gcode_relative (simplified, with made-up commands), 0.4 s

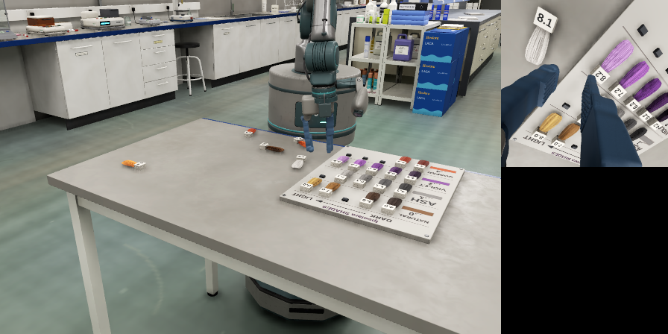R 502 1 69, 1 11 -99, 7 99 11, 35. Base. Camera 1616 -144 478, -92 -6 -39, -6 100 0

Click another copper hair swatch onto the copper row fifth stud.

G91 G1 X0.7 Y-97.7 Z-0.6 A-0.1 B-0.1 C11.6 S34.9
